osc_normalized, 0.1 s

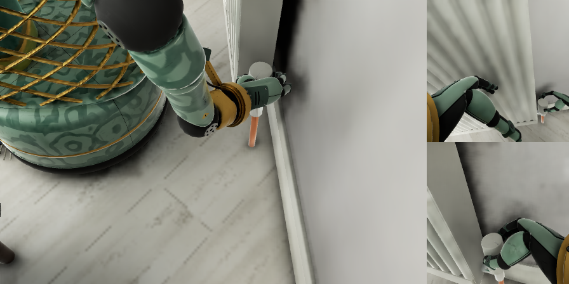R 386 -147 238, 6 79 -61, 100 -9 -1, 38, tips 13 14 105, 18 65 106, 3 65 105. L 289 -15 483, 11 -36 -93, -93 -36 3, 81, tips 13 10 103, 18 -89 104, 3 -89 105. Camera 289 -577 766, 1 50 -86, 100 -6 -2

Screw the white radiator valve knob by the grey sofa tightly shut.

[-0.001, -0.001, 0.003, 0.001, 0.000, -0.014, 0.47, 0.000, 0.000, 0.000, 0.000, 0.000, 0.000, 0.000, 0.014, -0.002, 0.000, 0.000, 0.000, 0.000, 0.000, 0.000, -1.00, 0.000, 0.000, 0.000, 0.000, 0.000, 0.000, 0.000, 0.000, 0.000]
